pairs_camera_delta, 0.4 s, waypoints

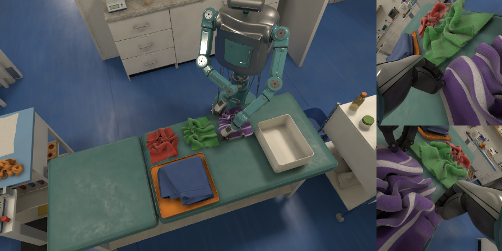R 234 -81 1870, 15 50 85, -89 44 -10, 0, tips 14 44 121, 17 58 124, 4 59 124. L 263 82 1763, 16 50 85, 92 -38 6, 0, tips 18 -44 121, 22 -59 125, 4 -56 123. Base. Camera 2253, -7 -54 -84

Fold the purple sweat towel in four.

R: position x=+0 y=+0 z=+3 rotation rx=+0.1 ry=-0.2 rz=-0.1 thumb thumb_x=+4 thumb_y=+22 thumb_z=-11 index index_x=+3 index_y=-19 index_z=-8 middle middle_x=+1 middle_y=-9 middle_z=-3 | L: position x=+3 y=+1 z=+3 rotation rx=+0.2 ry=+0.5 rz=-0.2 thumb thumb_x=+2 thumb_y=-22 thumb_z=-11 index index_x=-3 index_y=+21 index_z=-8 middle middle_x=+0 middle_y=+6 middle_z=-2 | base forward=+0 left=+0 turn_left=+0.0
